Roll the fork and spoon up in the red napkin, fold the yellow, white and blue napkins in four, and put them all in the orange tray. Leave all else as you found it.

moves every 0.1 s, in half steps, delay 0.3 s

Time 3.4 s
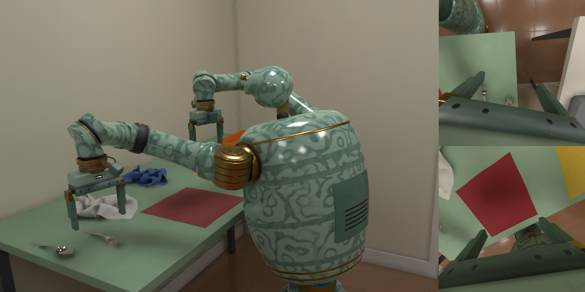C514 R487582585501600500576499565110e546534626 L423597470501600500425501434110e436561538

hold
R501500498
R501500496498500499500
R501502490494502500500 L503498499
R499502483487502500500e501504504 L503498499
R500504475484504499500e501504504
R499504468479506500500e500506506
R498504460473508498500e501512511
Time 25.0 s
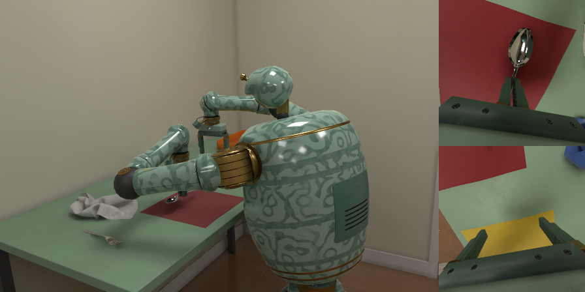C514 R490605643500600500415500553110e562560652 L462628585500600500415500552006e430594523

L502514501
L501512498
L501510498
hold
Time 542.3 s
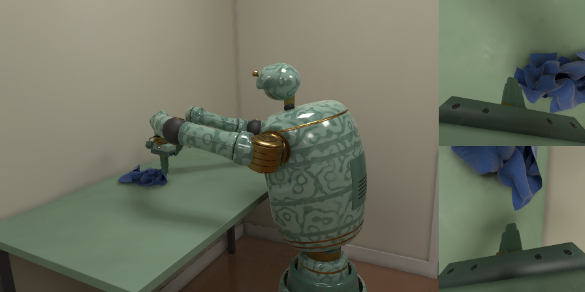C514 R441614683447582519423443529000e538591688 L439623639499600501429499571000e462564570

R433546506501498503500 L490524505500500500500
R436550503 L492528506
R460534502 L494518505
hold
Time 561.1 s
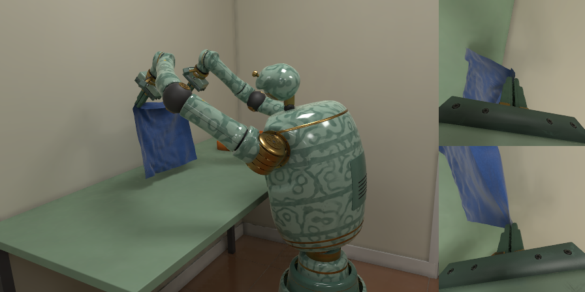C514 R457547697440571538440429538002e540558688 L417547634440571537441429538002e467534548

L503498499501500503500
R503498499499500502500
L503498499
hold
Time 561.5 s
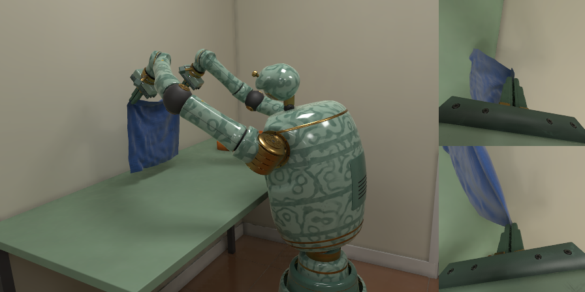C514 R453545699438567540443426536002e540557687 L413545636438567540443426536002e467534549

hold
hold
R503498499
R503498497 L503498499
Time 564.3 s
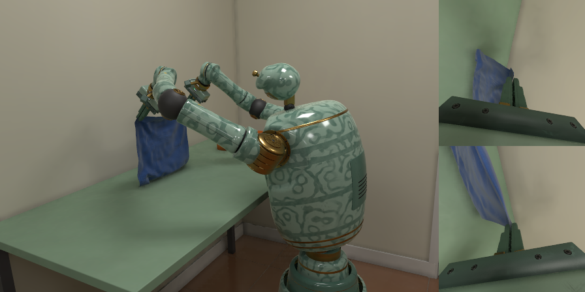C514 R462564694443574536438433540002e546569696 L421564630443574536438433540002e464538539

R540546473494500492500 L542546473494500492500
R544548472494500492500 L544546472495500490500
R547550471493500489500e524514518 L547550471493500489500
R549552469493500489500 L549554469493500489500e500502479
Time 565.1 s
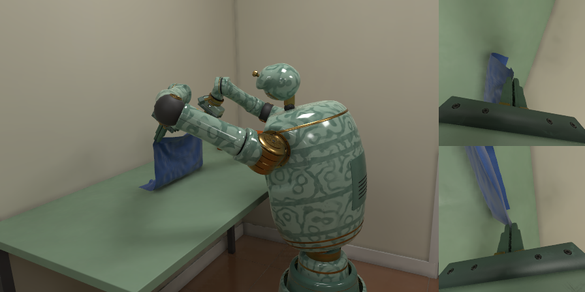C514 R480585682453583530430444545002e557575705 L439585619453583530430444545002e463540529

R550556468492500487500 L552556468492500487500
R552556468492498487500 L552556468492500487500
R549554469490498486500 L549554469492500487500
R549554469490500486500 L549554469490500486500
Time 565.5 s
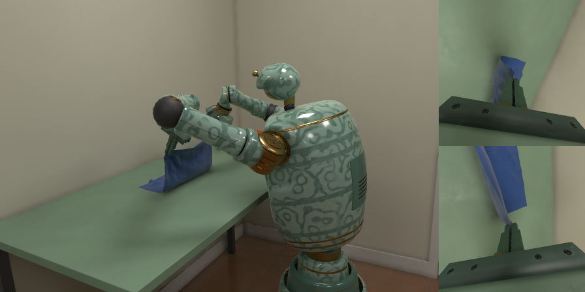C514 R491597675460588525426453548002e562577708 L450597612460588525425453547002e462542526

R545550470492500485500 L547552471490500484500
R544548472492500485500e508520502 L544548472492500485500
R542544473492500485500 L542546473492500487500
R539542475490500486500 L541540475492500487500
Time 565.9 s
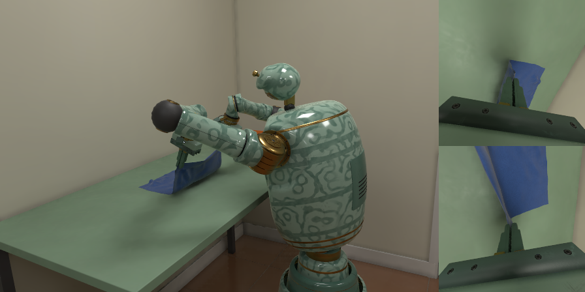C514 R502610668470593519421464550002e565580709 L462610605470594518421465550002e461544525

R537536476492500487500 L538536478492500487500
R537534476492500487500 L536534478492500485500
R536534478492500487500 L534534477492500485500
R536532478492500487500 L537532476492500487500
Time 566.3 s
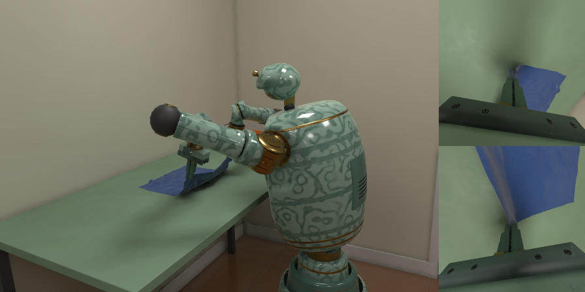C514 R509618664478597513418474552002e567584710 L469618600478597514418474552002e460547526

R537530476492500487500 L539530477492500487500
R537528476492500487500 L539528477492500487500
R537528476492500487500e504520499 L537528476492500487500
R536524478492500487500e504520499 L536524478491500489500
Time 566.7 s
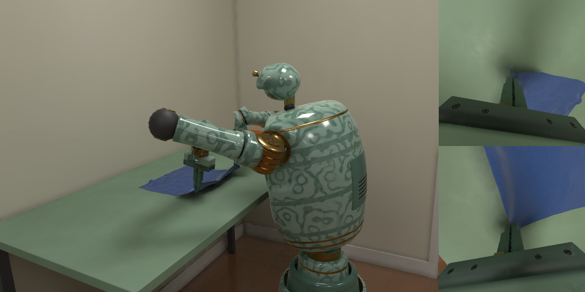C514 R517625659487599508416485553002e569586710 L477625595488599508416486553002e458550526

R524514484 L523514486494500492500
hold
hold
hold
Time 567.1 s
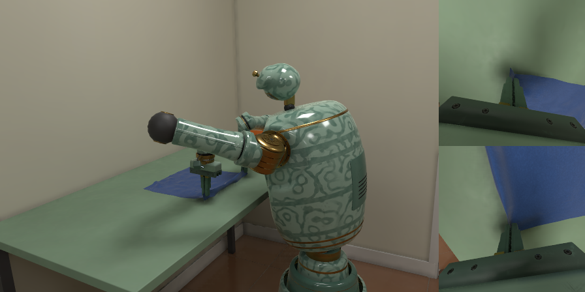C514 R524631654496600502416496553002e569589710 L484631591496600502416496553002e457552527

hold
hold
R500500500 L501500498
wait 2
R500500500
hold
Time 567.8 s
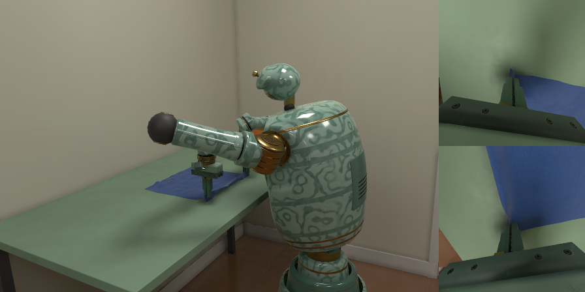C514 R524631654497600502416496553002e569590710 L484631590497600501416497553002e457553527

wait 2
R497504501499500497500 L497506503
R494510505 L492512504499500497500
R492514506499500497500 L492514506
R494512505499500497500 L492512504499500497500
R497508501499500497500 L497508501499500497500
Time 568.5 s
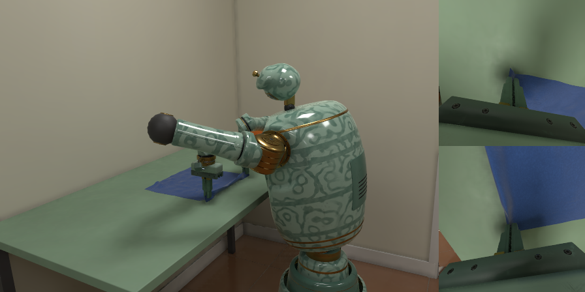C514 R524632655498600501416497553002e569591710 L483633591498600501416498554002e457554528

R500504500499500497510 L499504502499500497510
R501502498499500497507 L502502501501500498507
R503500497 L503500497500500500500
R508500496500500500506 L508500494
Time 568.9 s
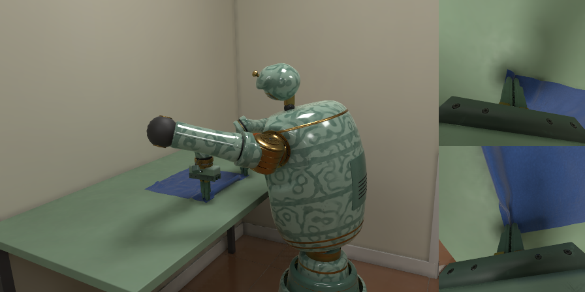C514 R523634655500600500415500553012e569592709 L482635592500600500415500553012e456555528

R511500493499500502513 L511500493500500500513
R513500492 L513500492
R515500492500500500507 L514500490500500500509
R515500492 L516500490
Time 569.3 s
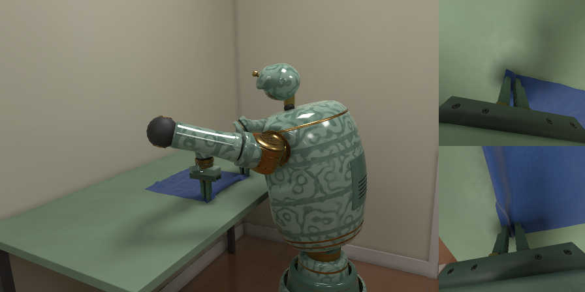C514 R524634654500600499415500553021e570592709 L484635591500600500415500553021e456555528

R516500490500500500507 L516500490500500500507
R514500490 L515500492
R513500492500500500507 L513500493500500500507
R510500495 L510500495
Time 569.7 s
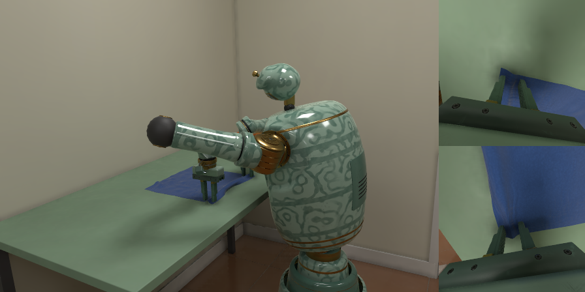C514 R527634653500600500415500553035e570592710 L487635589500600500415500553036e457555527

R505498497 L506500495
R503492497 L503492497
R501484498 L503484499
R500472500 L502472501
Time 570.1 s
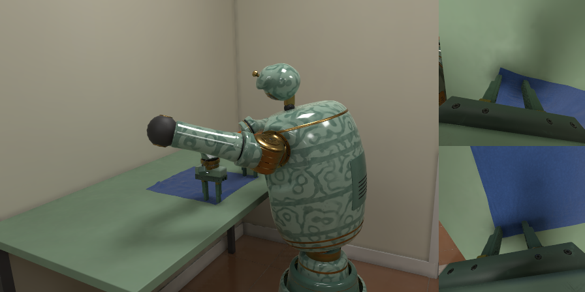C514 R529634651500600500415500553042e570591710 L489635588500600500415499553043e457554527

R500468500 L502468501
R500478500 L500478500
hold
hold
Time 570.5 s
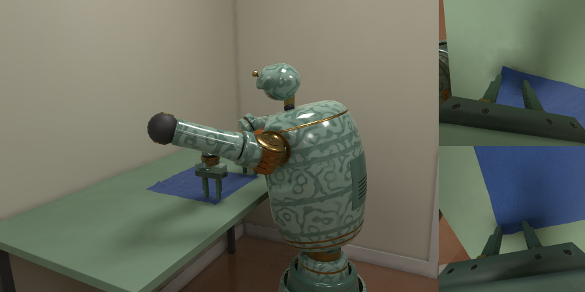C514 R529630651500600500415500553042e570587710 L489630588500600500416499554043e458551526

R503500499
R500496500 L497496501
R482480511 L482482511
R463466524e490484497 L465466525
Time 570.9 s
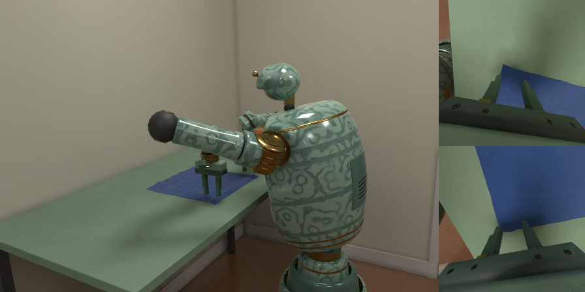C514 R529629651500600500415500553042e569586710 L489629588500600500415500553043e458551526

R453462529e489482496 L455460530
R452466531e487482496 L452464531
R452472531e485486493 L452472531
R450480532e483492493 L452480533
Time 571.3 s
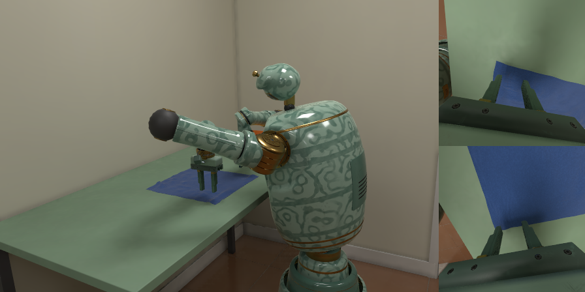C514 R522623655500600499415500553042e568583710 L482623592500600500415500553043e459549526

R450486532e482498492 L451486535
R450492532e482502492 L450492532
R449494534502500501500e480504490 L450494532
R447496534 L449494534
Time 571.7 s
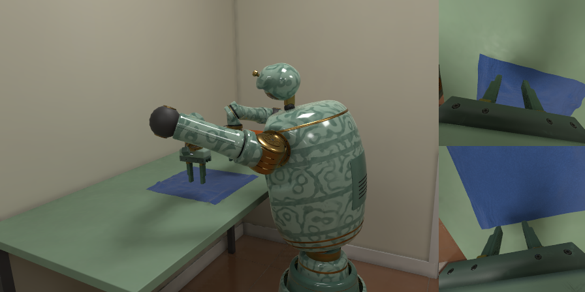C514 R512618662500600499415501553042e565581709 L472619599500600500415500553043e459548529

R447496536 L447496536
R449498534 L450498532
R468500521 L471500520
L489498507
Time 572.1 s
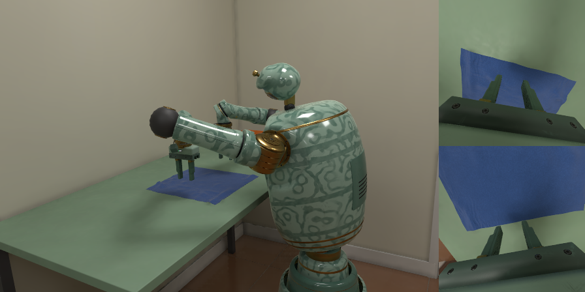C514 R501617669500600500415500553042e560582706 L461618606500600500415500553043e458550535

hold
hold
R505526497 L503528499
R510552495500502500500 L503554497500502500500
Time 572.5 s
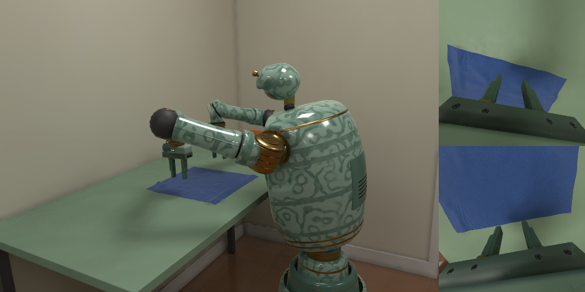C514 R496617672500600500415500553042e558582705 L457618609500600500415500553043e457551537

R510560495 L502560494
R508552496e509546497 L501552496e493522502
R505542497e506540495 L503542497
R503534499 L503534499
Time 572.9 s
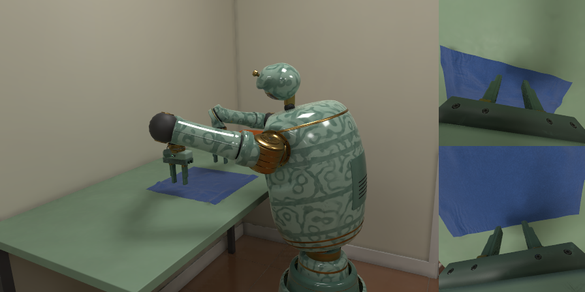C514 R498626672500600500416500554042e560588705 L457626609500600500416500554043e456556538

R500522500 L501522498
R501512498 L500512500
R503506499 L500506500
R503504499 L500504500
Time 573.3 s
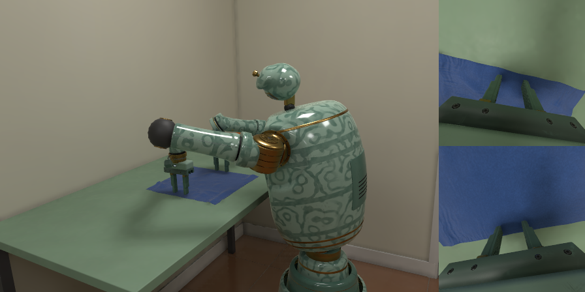C514 R498634671500600500416500554042e561595705 L457634608500600500416500554043e455559538

hold
hold
R500504500500500500494 L501502498500500500493
hold
hold
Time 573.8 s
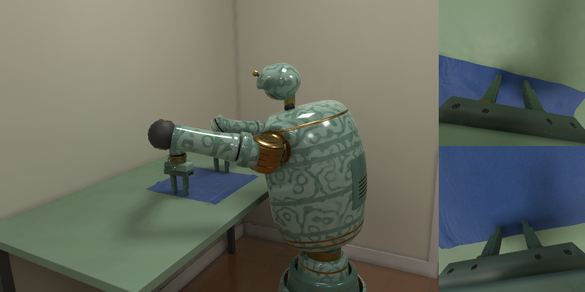C514 R498634671500600500416500554042e561595705 L457635609500600500416500554043e455560539

hold
R502504501500500500495 L502502501498500499495
hold
hold
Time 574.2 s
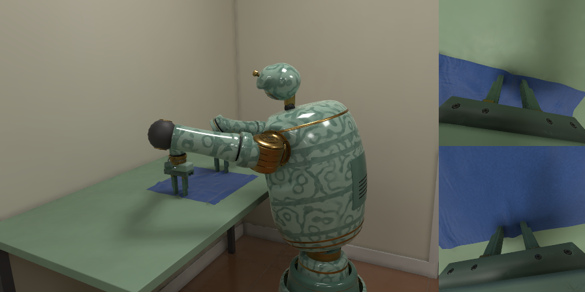C514 R498634671500600500416500554036e561595705 L457635608499600500416499554036e455560538

L501504498
R500504500501500498494 L501504498501500498495
hold
R500504500500500500500
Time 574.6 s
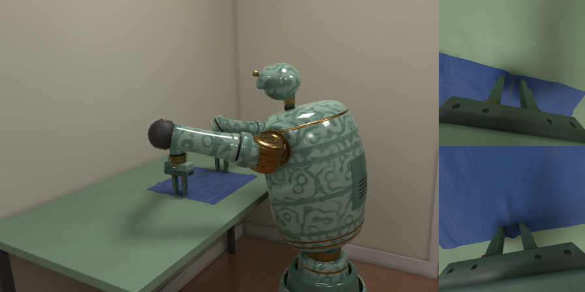C514 R498634671499600500416500554031e561596705 L457635608499600500416500554031e455559539

hold
R502504501500500500495 L500504500500500500494
hold
hold
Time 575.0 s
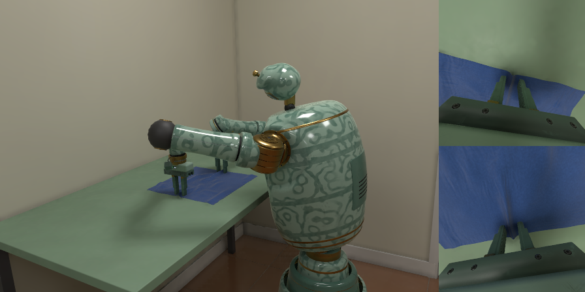C514 R498634671500600500416500554025e561595705 L457635608500600500416500554026e455560539

hold
R500504500500500500495 L503504499498500499495
hold
hold
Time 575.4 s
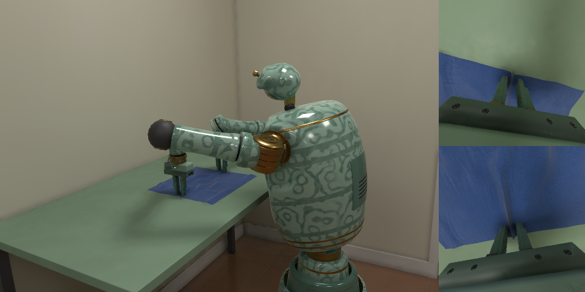C514 R498634671500600500416500554015e561595705 L457635608499600500416499554015e455560538

hold
R500504500500500500495 L500504500501500498495
hold
hold
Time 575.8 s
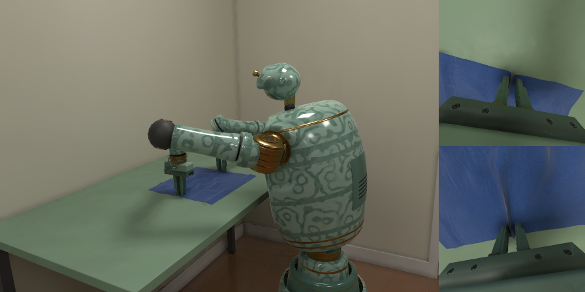C514 R498634671499600500416500554015e561595705 L457635608499600500416500554015e455559539

hold
R502504501501500498497 L501504498500500500497
R502504501501500498497
L500504500500500500504
hold
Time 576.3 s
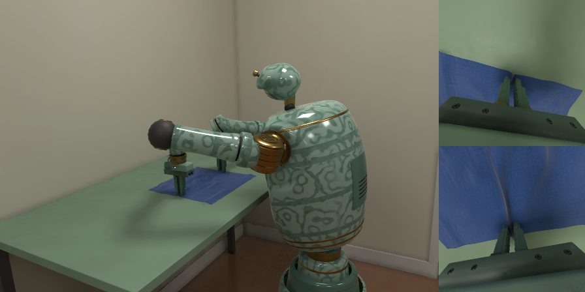C514 R498634671499600500416500554005e561595705 L457635609500600500416500554004e455560539

R500504500500500500495 L501504498498500499495
hold
hold
L500504500
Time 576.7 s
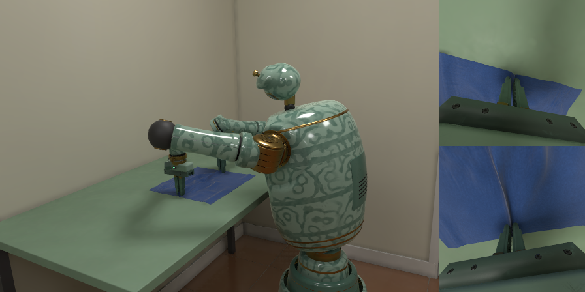C514 R498634671500600500416500554002e561595705 L457635608500600500416499554006e455560539

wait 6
R502484501500498500500 L503482499500498500500
R505460497 L505458497
R511436493 L511434493
R519424487 L521422488
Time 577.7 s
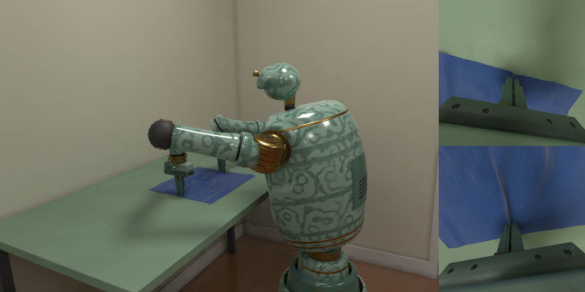C514 R498633671500600500416500554002e561595705 L457634608500600499416500554002e455559539

R526418485e503438509 L526418483
R529418482 L531420482501500498500
R531426480 L533428481
R532432479 L534432479
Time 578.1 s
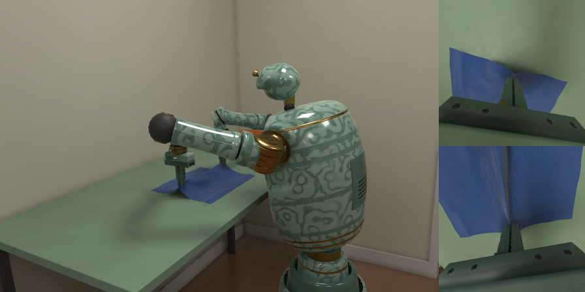C514 R501621670499600500416499554002e561583707 L460621607499600500416499554002e458550535

R534438479 L534438479
R534442477 L536442478e524458478
R536446478 L538446478
R539446475 L539446477
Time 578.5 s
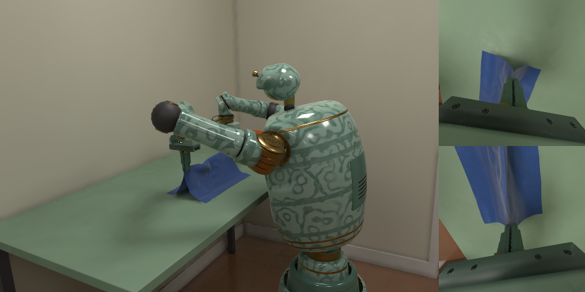C514 R507606665500600500415500553002e563570708 L467606602500600500416499554002e462542530

R542448473498500499500e524444497 L542448473
R542448473e525444495 L543450471
R539456475e528444492 L541456475e514486488
R534464477e538426485 L536464480e509492486
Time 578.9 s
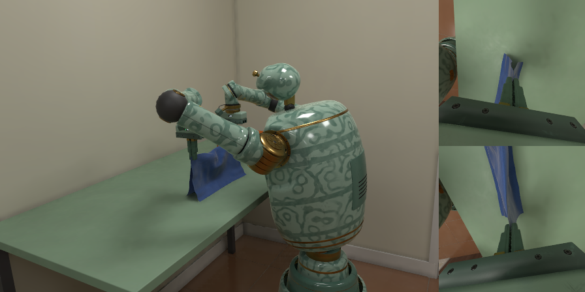C514 R515594660500600500415500553002e567558707 L474594598500600500416499554002e467534525

R531468480e560392469 L531470480e509490486
R523476486e558406468 L524480484
Re531456482
L500500500
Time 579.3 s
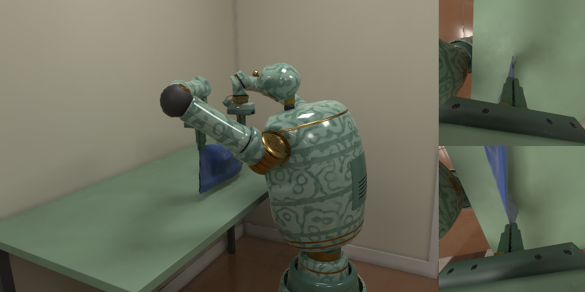C514 R524585655500600500416500553002e576542704 L483585592500600500415500553002e470531521

hold
hold
hold
hold
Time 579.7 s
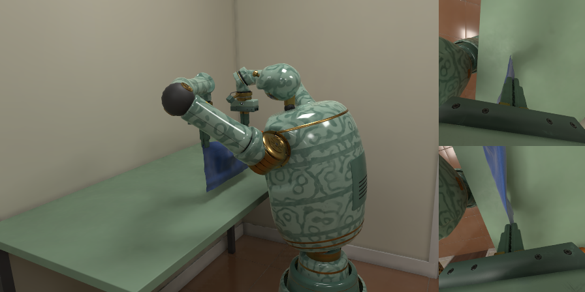C514 R525584655500600500416500554002e580536701 L484584591500600500416500554002e470531520

hold
hold
R503498499
hold
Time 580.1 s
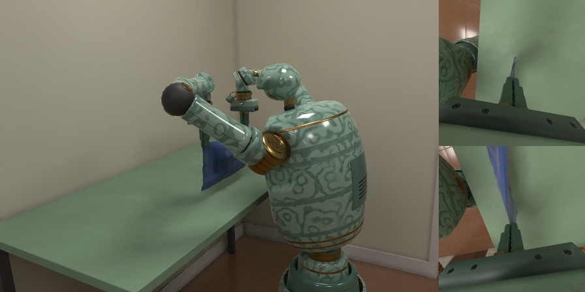C514 R525584654500600500416500554002e580536701 L484584591500600500416500553002e470531520

hold
hold
hold
hold
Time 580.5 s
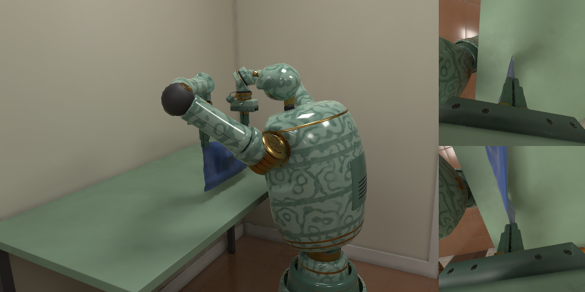C514 R525584654500600500416500553002e580536701 L484584591500600500416500553002e470531520

hold
hold
hold
hold
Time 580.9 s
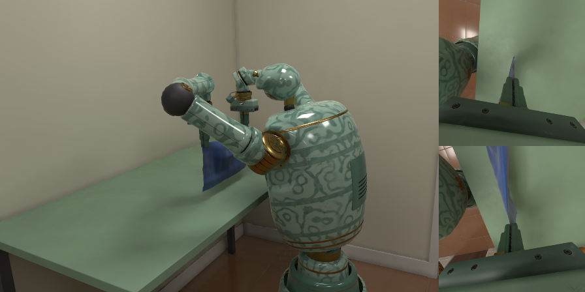C514 R525584654500600500416500554002e580536701 L484584591500600500416500553002e470531520

hold
hold
hold
hold
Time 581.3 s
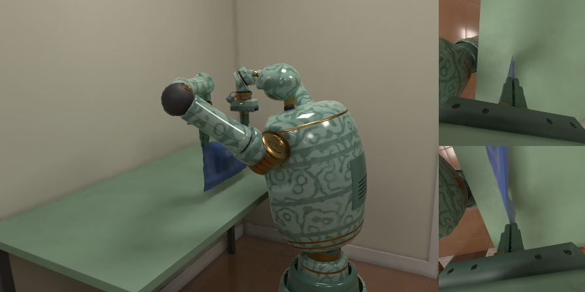C514 R525584654500600500416500554002e580536701 L484584591500600500416500553002e470531520

hold
hold
R500516500 L500514500
R500532500 L499532502
R497540501 L497540503
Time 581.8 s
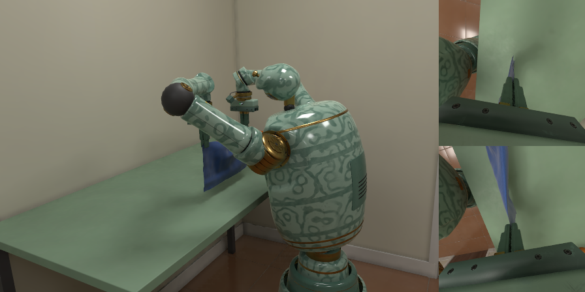C514 R525584654500600500416500554002e580536701 L484584591500600500416500553002e470531520

R495538503 L495538503
R489534507499500497500 L488534505499500497500
R482530511497500495500 L482530511497500495500
R469532520497500495500 L471530520495500494500
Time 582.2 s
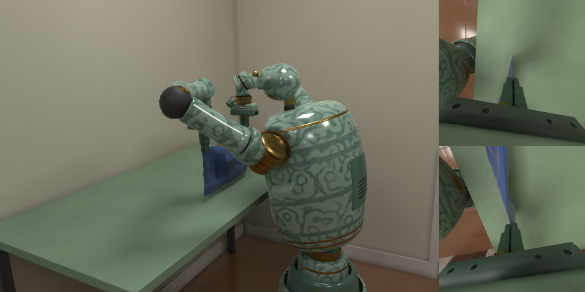C514 R525590655500600500416500554002e578540703 L484591592500600500416500553002e467535521

R461534525495500494500 L461534525495500494500
R452546531494500492500 L451546531496500492500
R447556534495500490500 L446556533495500490500
R448556532495500490500 L446556531495500490500
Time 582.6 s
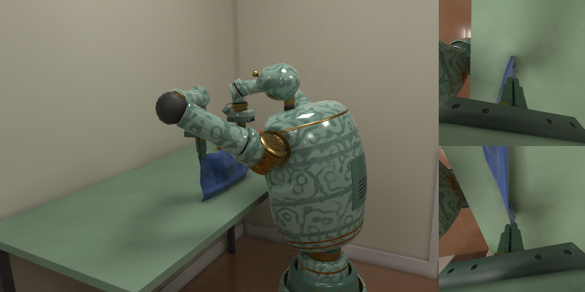C514 R519597658504600498416504554002e573545705 L479597595503600497416504553002e463539526

R453552529494500492500 L451550529496500492500
R460546527495500494500 L458544527495500494500
R463542524495500494500 L463542524495500494500
R462540526496500492500 L461542523496500492500
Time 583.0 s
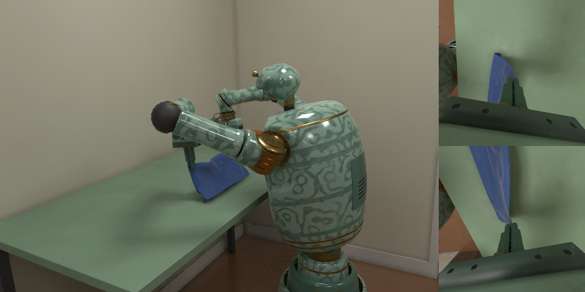C514 R508608665511599493416513553002e564554705 L468609602511599493416513553002e459548534

R461540525496500492500 L459540525496500492500e494526538
R456542526494500492500 L454542527494500492500
R453544529493500489500 L451542531495500490500
R452542531493500489500 L451542531493500489500
